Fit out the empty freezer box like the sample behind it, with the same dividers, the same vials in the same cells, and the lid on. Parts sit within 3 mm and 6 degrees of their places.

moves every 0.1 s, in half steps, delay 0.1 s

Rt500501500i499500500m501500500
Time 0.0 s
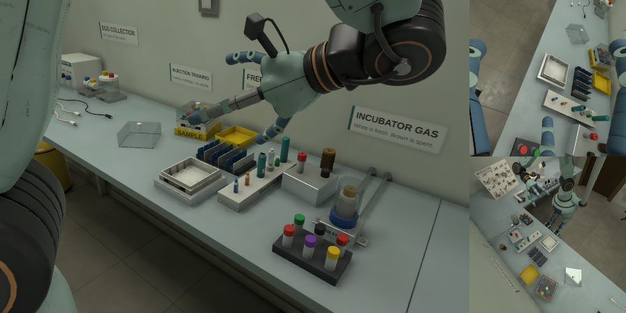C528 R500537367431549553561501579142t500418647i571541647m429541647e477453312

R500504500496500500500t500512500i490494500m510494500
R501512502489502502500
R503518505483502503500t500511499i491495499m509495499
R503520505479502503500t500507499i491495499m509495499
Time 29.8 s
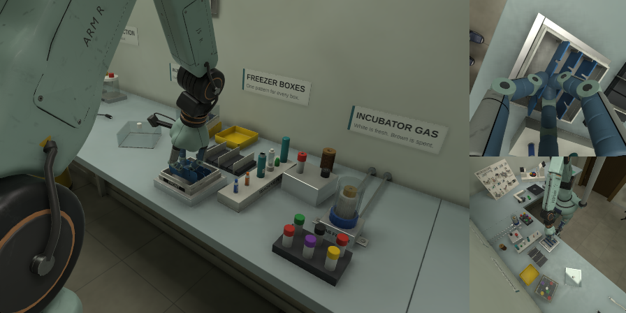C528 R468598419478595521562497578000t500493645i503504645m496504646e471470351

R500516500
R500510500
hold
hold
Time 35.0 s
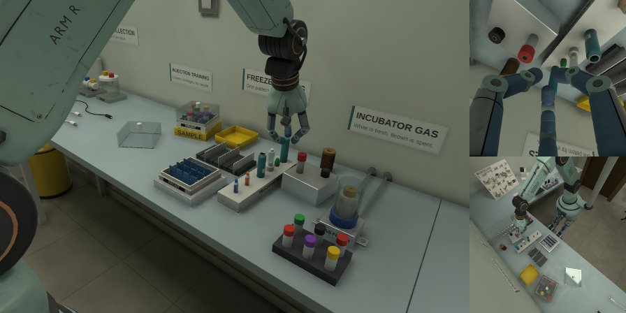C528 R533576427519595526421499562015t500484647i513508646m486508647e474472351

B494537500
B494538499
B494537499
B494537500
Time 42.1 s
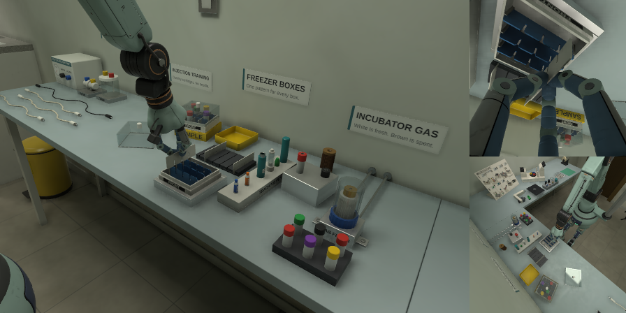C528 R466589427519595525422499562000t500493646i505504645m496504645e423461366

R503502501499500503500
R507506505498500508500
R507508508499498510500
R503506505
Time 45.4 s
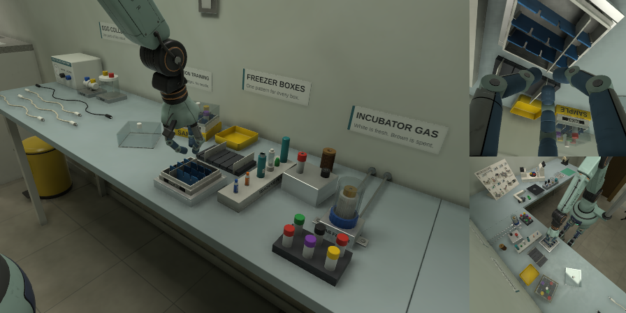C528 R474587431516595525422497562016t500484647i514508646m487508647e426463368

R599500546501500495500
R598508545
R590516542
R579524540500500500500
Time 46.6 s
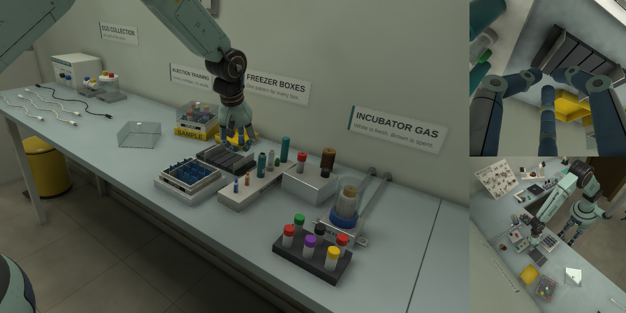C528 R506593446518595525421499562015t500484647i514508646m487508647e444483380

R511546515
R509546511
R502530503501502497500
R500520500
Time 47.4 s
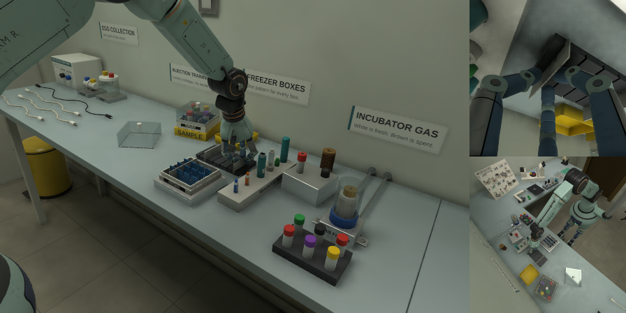C528 R507604448519595525422499562015t500484647i514508646m487508647e448490384

R500498500
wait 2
Rt500505500i496498500m505497500
hold
Rt500505500i496498500m505497500
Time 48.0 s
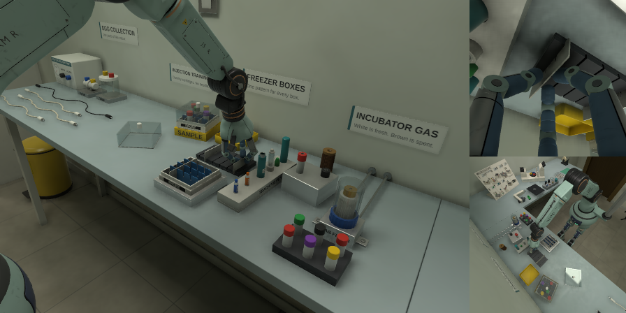C528 R507604448519595525422499562012t500486647i512507647m488507647e448490384

Rt500505500i496498500m505496499
Rt500505500i496498500m505496499
Rt500501499i496497500m505497499
Rt500502499i499499499m502498499
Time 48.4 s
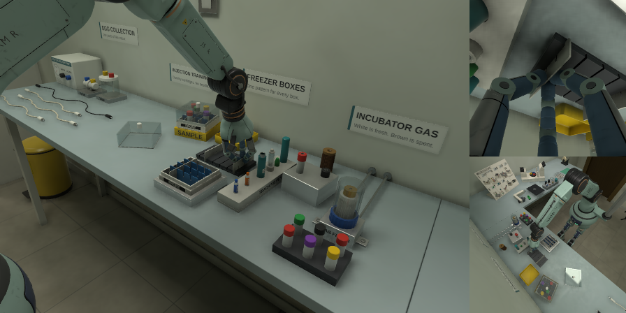C528 R507604448519595525422499562002t500490648i508505647m493505648e448490384

Rt500515492i484490489m517490488
Rt500527482i471483474m529482473
Rt500534474i464479462m536478460
R500490500t500532475
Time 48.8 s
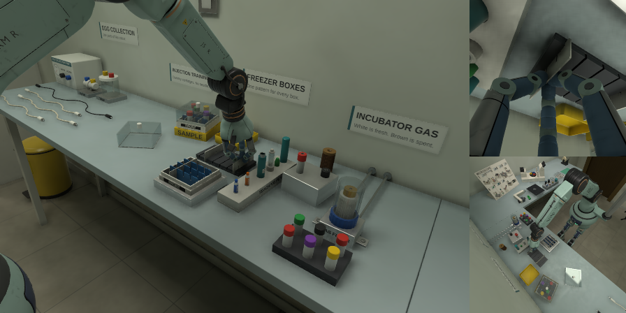C528 R507604448519595525422499562000t500492646i506504645m495504646e448490384

R500472500t500531476
R498454501i466479464m535478462
R497440499
R481436488502500499500
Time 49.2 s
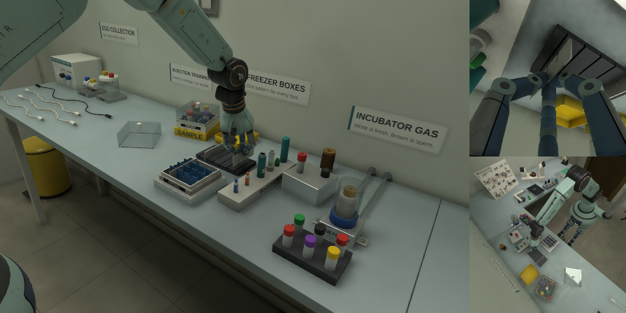C528 R507597448519595525422499562000t500493646i505504645m496504645e446487383

R457440470502500496500
R434454455
R419470445499500498500
R413486442
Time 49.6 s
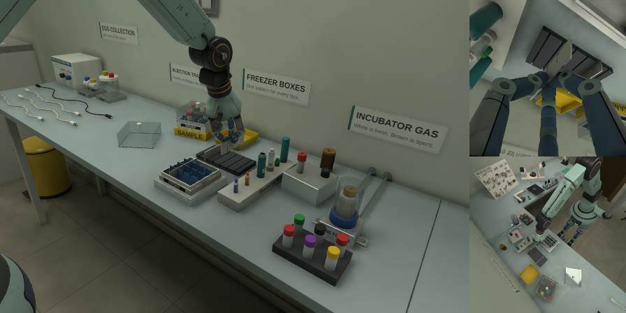C528 R497585441521594526422500562000t500493646i505504645m496504645e438474376

R412494440
R415502443498500504500
R424512450
R442520460498498504500
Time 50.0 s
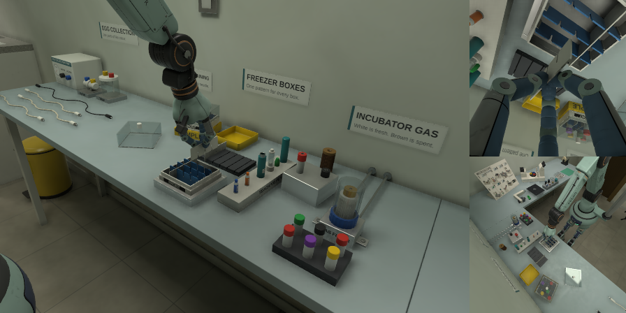C528 R478584429521594525422500563000t500493646i505504645m496504645e427463367

R461524474
R478520485499500503500
R490510494
hold
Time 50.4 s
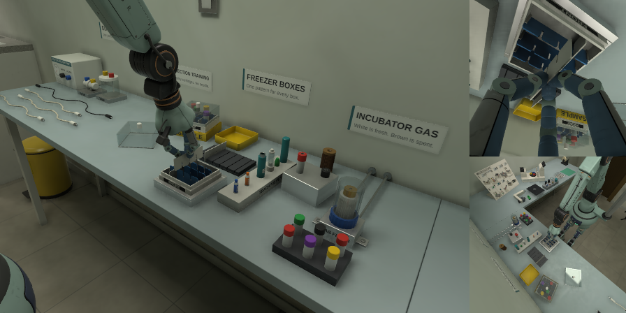C528 R471589424519595525422499562000t500493646i505504645m496504645e424461365

hold
hold
R506504499499498505500
R512508500500498512500
R508508502
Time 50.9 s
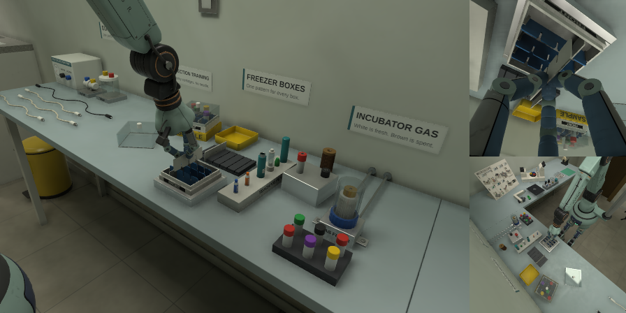C528 R471589423517595525421499562000t500493646i505504645m496504645e425462365

R503510501
R500512500
R500516500
R500516500
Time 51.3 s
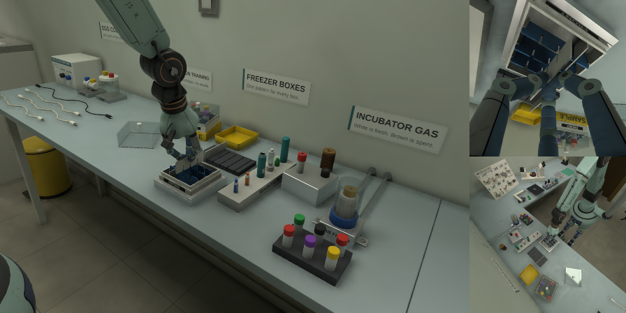C528 R472591424514596525421495561000t500493646i505504645m496504645e427463367

R500516500
R500514500
R500512500
R500512500
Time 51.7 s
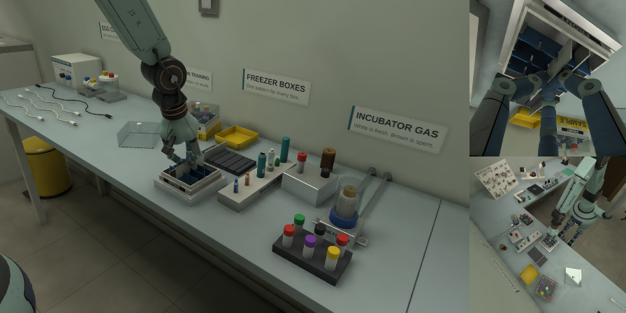C528 R472595424514596525421495561000t500493646i505504645m496504645e429465368

R500512500
R500508500
hold
hold
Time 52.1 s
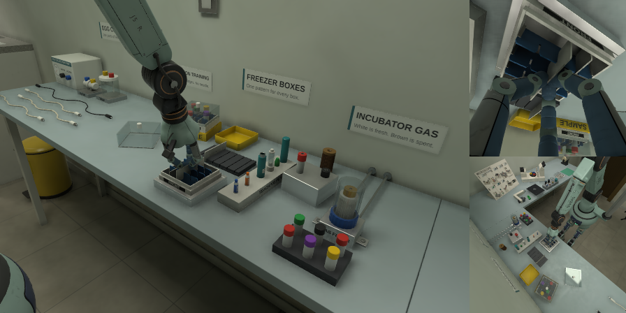C528 R472597424514596525421495561000t500493646i505504645m496504645e430466369

hold
Rt500517490i480488485m521487484
R500500500t500499500i499500500m501500500
Rt500498500i502501500m498501500
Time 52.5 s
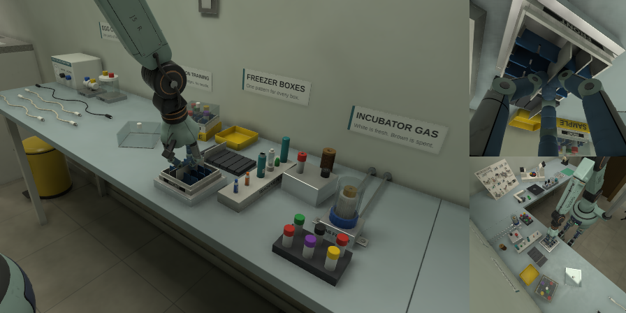C528 R472597424514596525421496561000t500493646i506504645m495505646e430466369

Rt500496500i503502500m497502500
Rt500494500i505502500m494503500
Rt500493500i505502500m494502500
Rt500493500m495501500
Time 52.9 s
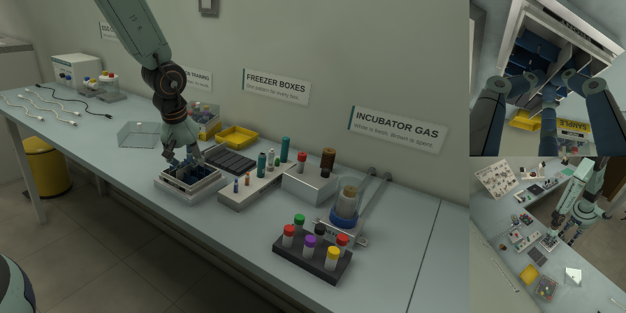C528 R472597424514596525421495561007t500488646i510507646m491507646e430466369

Rt500494501i503501501m497500500
Rt500495501m498500500
hold
R500490500
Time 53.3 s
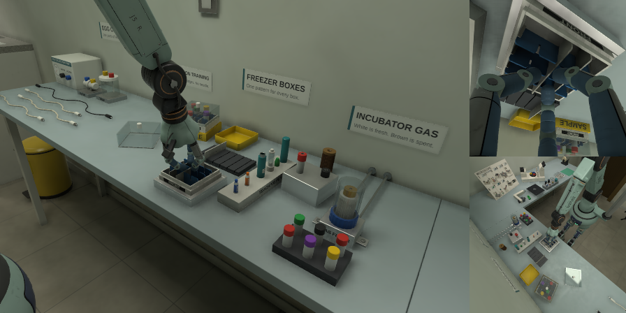C528 R472597424514596525421496561016t500482646i513508646m487508646e430466369

R500472500t500499501
R504460514t500502500
R511454538501500497500t500504500
R520462565501500495500
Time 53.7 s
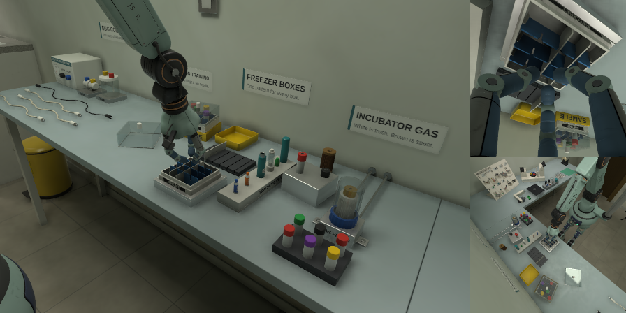C528 R473590426514596525421496561017t500481647i513508647m487508646e428464367

R527476589501500495500
R530492598502502496500
R530502603502502496500
R529512601
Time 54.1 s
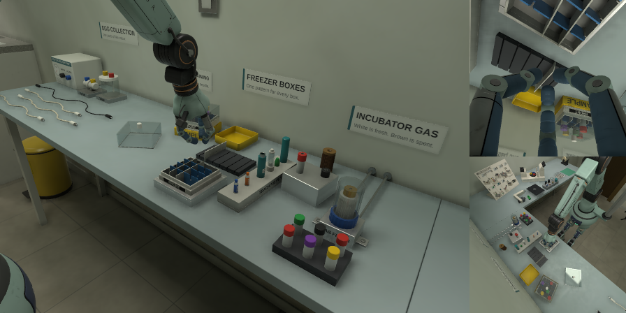C528 R478586445518595526422498562015t500484647i513508647m487508646e429467373

R526520587499500498500
R522524568
R513528546
R507524524
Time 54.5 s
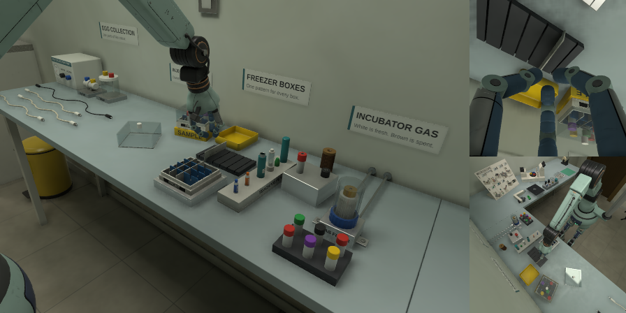C528 R483590462518595525422499562015t500484647i513508647m487508646e433479385

hold
R500502500500500500500
hold
R500500500
R502514503
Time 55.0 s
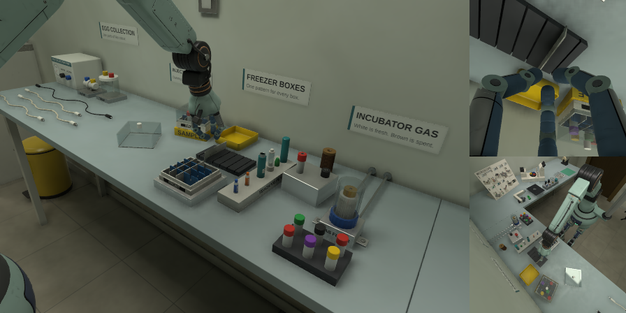C528 R484593464518595525422499562015t500484647i513508647m487508646e435482388

R506538506
R507546508
R503538505
R500526500
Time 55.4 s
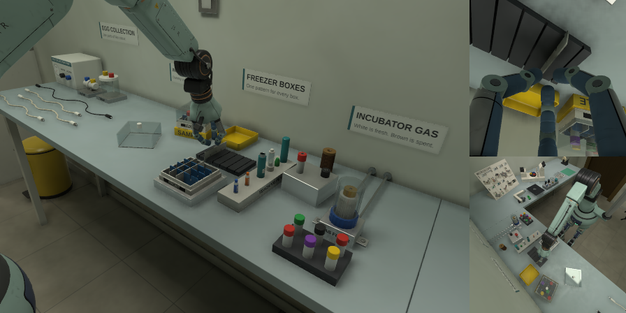C528 R485599465518595525422499562015t500484647i513508647m487508646e436486390

R499520498
R500514500
hold
hold
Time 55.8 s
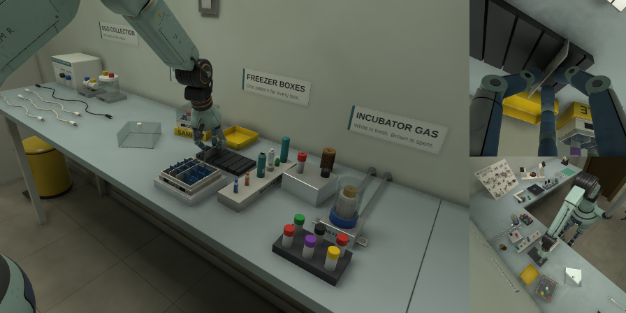C528 R485604465518595525422499562015t500484647i513508647m487508646e437489392

hold
R500500500t500505500i496497500m504498500
hold
Rt500505500i495497500
Rt500505500i495497500m504498500
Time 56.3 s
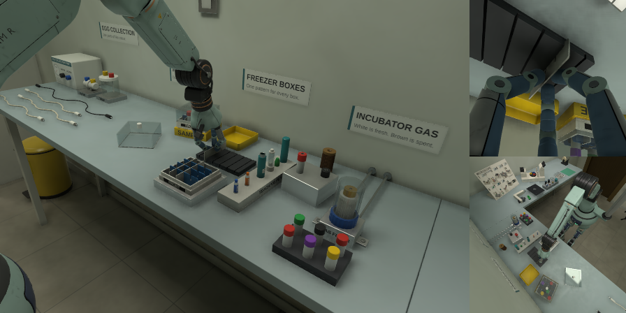C528 R485604465518595525422499562008t500488647i511506647m489506646e437489392

Rt500505500i495497500m504498500
Rt500500499i499499500m504497500
Rt500499499m505497500
Rt500503499i497497498m501498499
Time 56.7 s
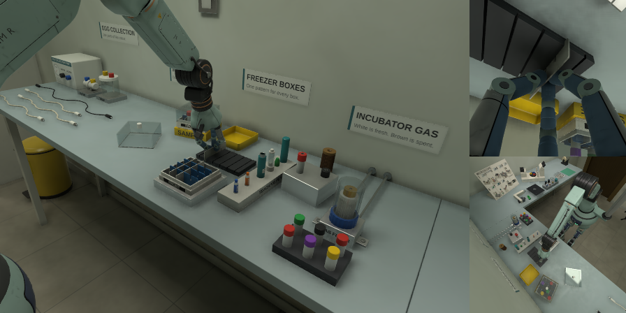C528 R485604465518595525422499562003t500490647i508505648m492505647e437489392

Rt500516492i481489487m516490488
Rt500528483i468482472m529483473
Rt500534474i462478459m536479460
Ri463478460m535479462
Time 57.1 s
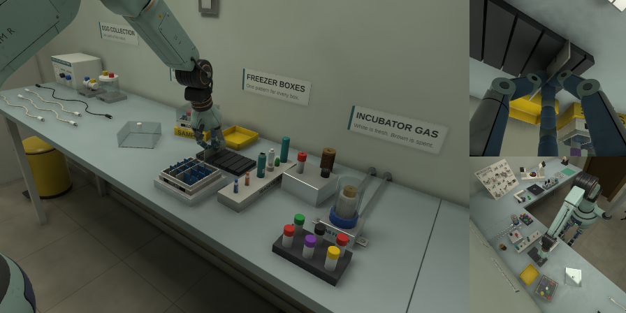C528 R485604465518595525422499562000t500492646i505504646m495504646e437489392

R500490500t500532476
R500470500t500531476i464478461m534479463
R499452498
R498438497
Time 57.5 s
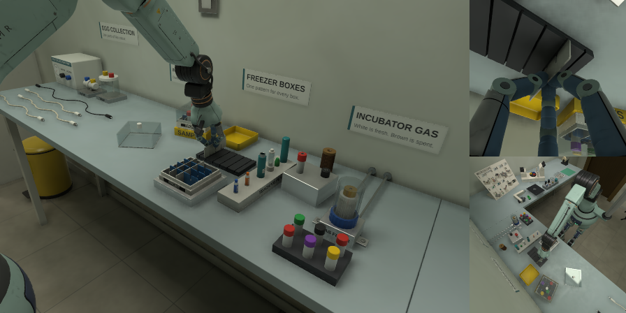C528 R485600465518595525422499562000t500493646i505504646m495504645e437487391

R496434477
R490442443503500498500
R483454415
R480470398501500497500
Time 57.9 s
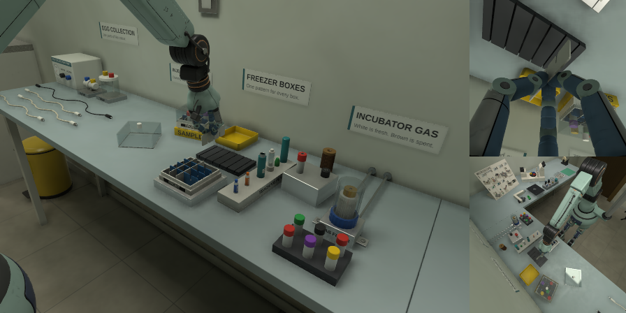C528 R483587457520594527422499562000t500493646i505504646m495504645e433477384

R478484392
R478496392
R479504397497500502500
R483512408495500503500
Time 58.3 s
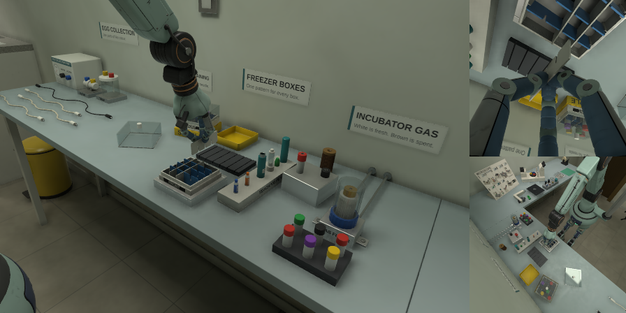C528 R479584434521594527422499562000t500493646i505504646m495504645e427465370

R486520425
R491526452
R495522475
R498512489
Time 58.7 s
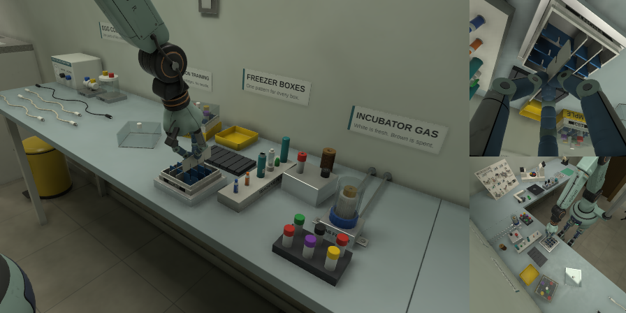C528 R476589420520595525422500562000t500493646i505504646m495504645e426461364

R501502497
hold
hold
R504508502499500505500
R507518505499500510500
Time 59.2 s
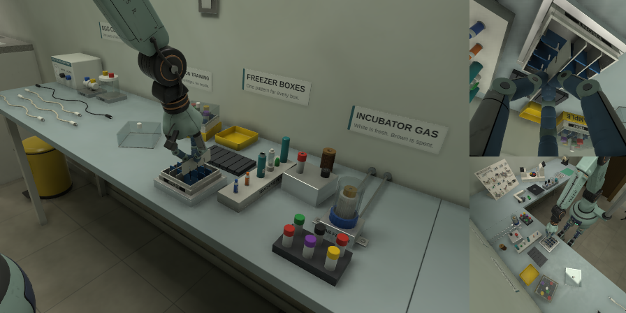C528 R476589419520595525422500562000t500493646i505504646m495504645e426461364

R506520503
R501518502
R498516501
R498514501
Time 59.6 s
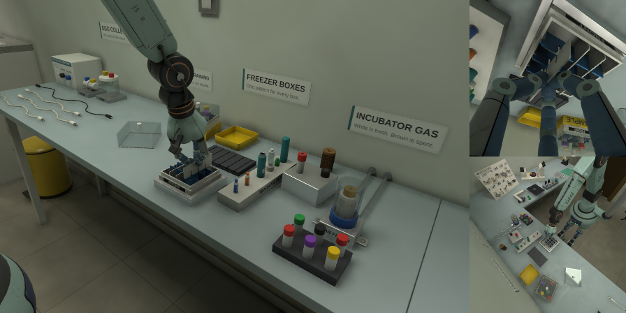C528 R477593420515596524422497562000t500493646i505504646m495504645e430464367

R500512500
R500510500
R501510502
R501510502
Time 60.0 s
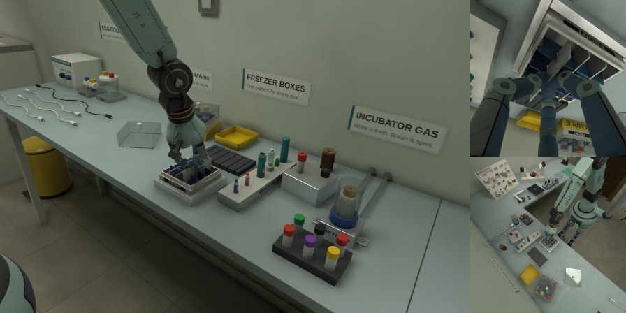C528 R477595420516596524422497562000t500493646i505504646m495504645e431465367

hold
hold
R500500500
hold
Rt500524483i470482473m528483474
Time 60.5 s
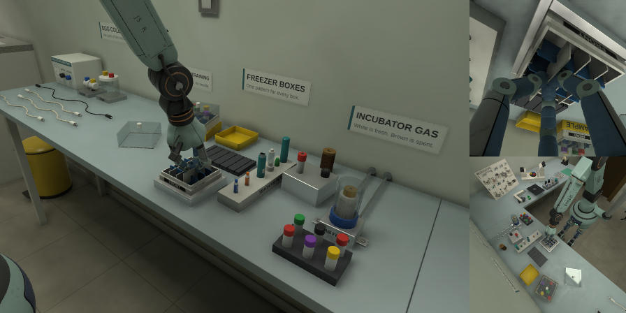C528 R477597420515596524422497562000t500493646i505504646m495504645e431466368

Rt500509495i488493493m511493493
Rt500499500i501500500m499500500
Rt500497500i502501500m498501500
Rt500496499i504502499m496502499
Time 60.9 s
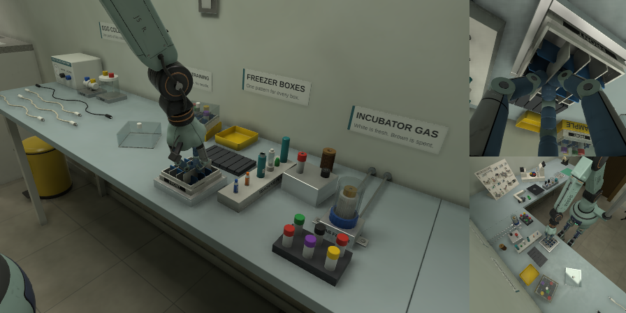C528 R477597420515596524422497562001t500491647i506505647m494505646e431466368

Rt500486499i512506499m488506500
Rt500484500i512506500
Rt500490501
Rt500498501m495502501
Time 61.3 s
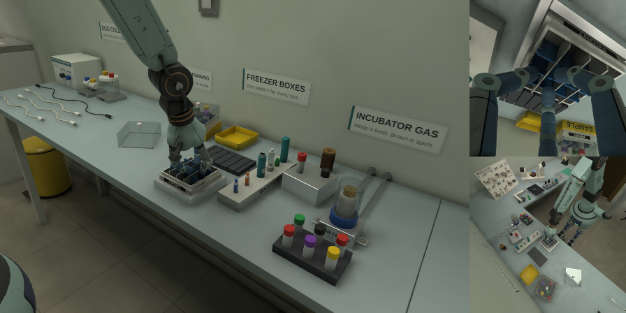C528 R477597420515596524422497562025t500476646i516510646m484510646e431466368

hold
R500500500i503501501
Ri504501501
R500496500
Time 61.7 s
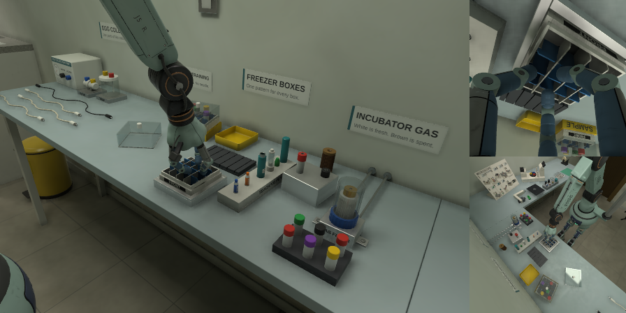C528 R477597420515596524422497562028t500477647i518511646m481511647e431466368

R500482500i504501502
R502466496
R515452486499502498500i500501500
R533444474498504497500i499500499
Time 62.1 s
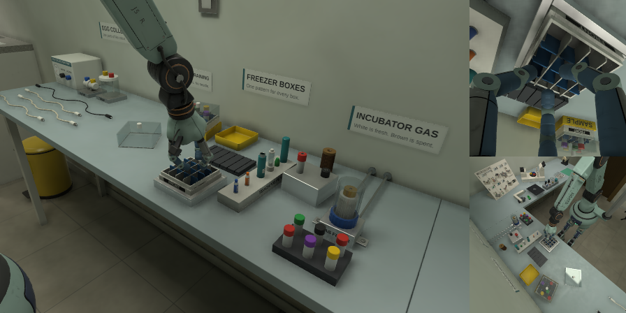C528 R478591420516596524422497562030t500477647i522512648m481511647e430464366

R554452457498508492500
R568468442497510488500
R577480434496512489500i499500500
R580486435497512490500
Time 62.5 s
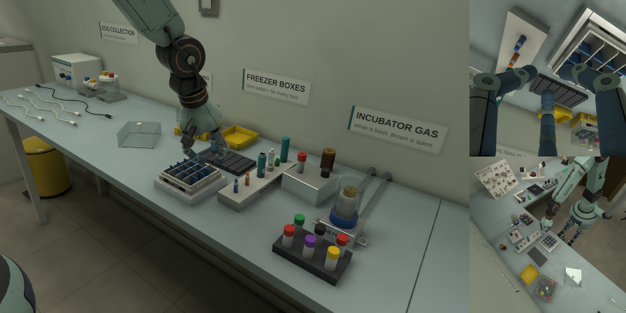C528 R490582409523595522426503567029t500477647i520512646m481511647e427460359

R580492435496510493500
R580496435497510495500
R582500434496512498500
R580504435496512498500
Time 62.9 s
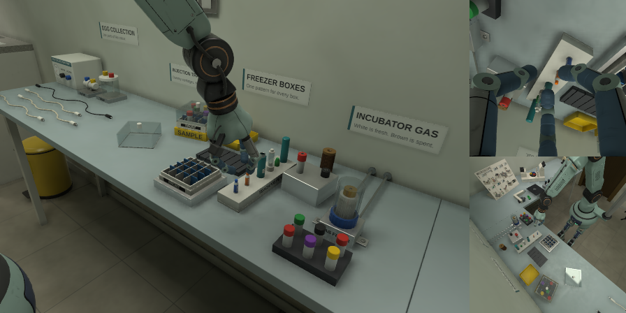C528 R508581395528594518431507572029t500477647i519512646m481511647e433461356

R582508434496512500500
R580512435494510501500
R572518441492508502500
R561522450495508503500
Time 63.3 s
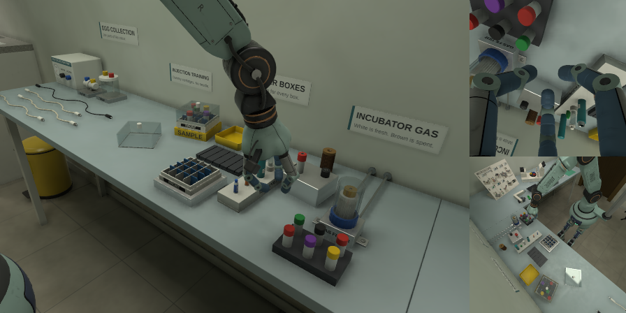C528 R525583381529595512437509577029t500477647i519512646m481511647e442466353

R544524465
R527526479
R513516490
hold
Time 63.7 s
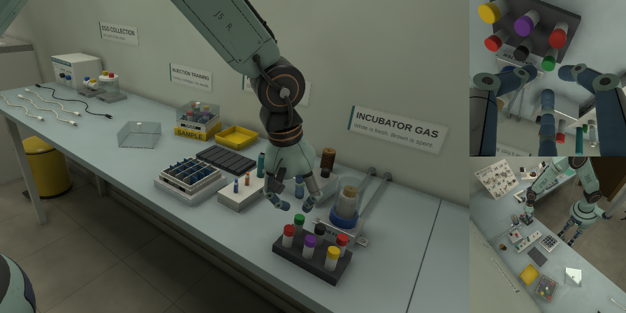C528 R534588374527596510439509579029t500477647i519512646m481511647e451471352

hold
R498500501
R501502502
R505510504498500501500
